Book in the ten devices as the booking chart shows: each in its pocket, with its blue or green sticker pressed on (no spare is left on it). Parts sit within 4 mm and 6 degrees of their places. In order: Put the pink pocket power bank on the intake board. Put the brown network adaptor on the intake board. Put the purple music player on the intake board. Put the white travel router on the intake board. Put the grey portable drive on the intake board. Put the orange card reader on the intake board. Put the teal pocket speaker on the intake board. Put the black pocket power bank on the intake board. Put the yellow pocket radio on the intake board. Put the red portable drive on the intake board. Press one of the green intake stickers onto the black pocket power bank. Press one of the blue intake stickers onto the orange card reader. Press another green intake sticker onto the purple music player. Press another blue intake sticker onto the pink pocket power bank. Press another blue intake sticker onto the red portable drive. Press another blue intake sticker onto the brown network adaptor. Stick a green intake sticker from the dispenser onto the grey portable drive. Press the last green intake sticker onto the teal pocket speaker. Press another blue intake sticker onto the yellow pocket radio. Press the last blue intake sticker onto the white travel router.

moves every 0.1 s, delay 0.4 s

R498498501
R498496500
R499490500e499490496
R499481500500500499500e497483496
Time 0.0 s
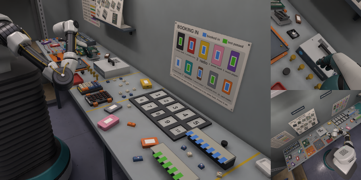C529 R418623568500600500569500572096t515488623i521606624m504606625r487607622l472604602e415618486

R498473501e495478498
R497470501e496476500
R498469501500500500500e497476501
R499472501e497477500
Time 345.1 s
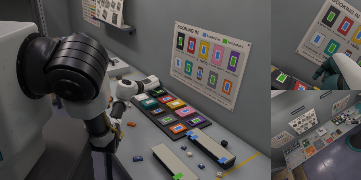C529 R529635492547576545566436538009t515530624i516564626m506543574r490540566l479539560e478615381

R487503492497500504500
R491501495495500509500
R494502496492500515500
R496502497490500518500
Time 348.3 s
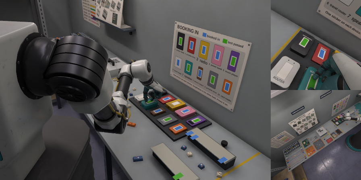C529 R520645486480598507586514550009t515529624i516563625m506543574r490540566l479539560e483607394

R496500496i499504501
R494494495i499505501
R491493494
R490496493i499503501
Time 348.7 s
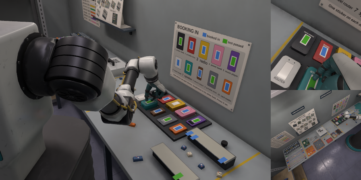C529 R521645487468595500583528548008t515530624i516561625m506543574r490540566l479539560e488602399

R493503495i500499500
R496509497
R498509499
R497506498
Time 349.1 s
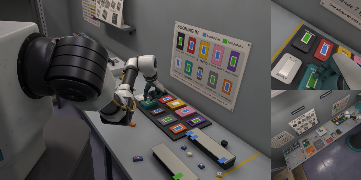C529 R519644486467595499583529548010t515530624i515566625m506543574r490540566l479539560e487602399

R497499498
R496492498499500500500
R497487499501499493500
R498484501502498485500
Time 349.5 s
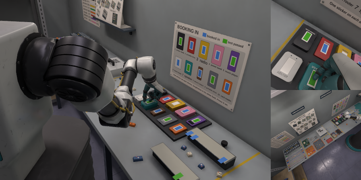C529 R518645485468595500583528548008t515530624i515562625m506543574r490540566l479539560e486603398

R498485501502498481500
R499485502503498479500
R499487501503498480500
R499488501503498482500
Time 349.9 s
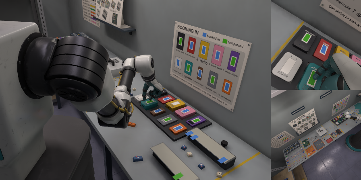C529 R518642485473596500584523549009t515530624i515564625m506543574r490540566l479539560e485604397

R499492501502499488500
hold
hold
hold
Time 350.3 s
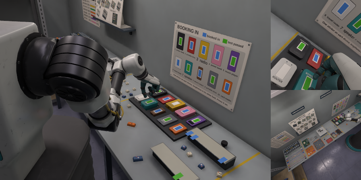C529 R519637486500600504586498551009t515530624i515564625m506543574r490540566l479539560e477606396

R499498499t500499501i500502501
Rt500490502i500509501
Rt500480502i499523502
Rt500467500i499533499
Rt500468497i500530497
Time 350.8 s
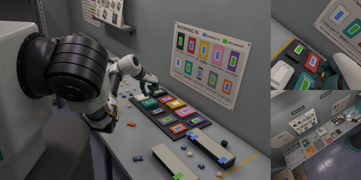C529 R519636486507600505585491552009t515530624i515564625m506543574r490540566l479539560e474607395

hold
Rt500489497i501508497
Rt500496499
hold
